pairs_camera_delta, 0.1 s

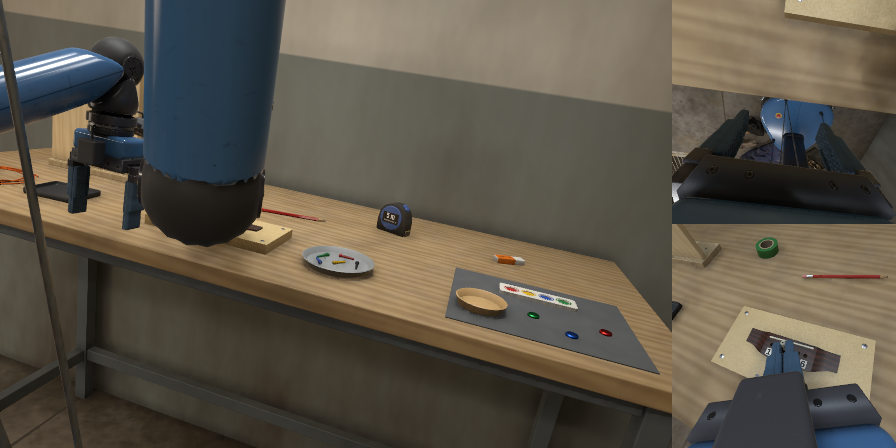R -210 -32 907, -25 39 89, 97 8 23, 6. L -359 -17 774, -18 96 22, 93 24 -29, 94. Camera 293, 16 -95 -26

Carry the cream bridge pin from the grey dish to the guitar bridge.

R: position x=-1 y=+3 z=+1 grip=-6
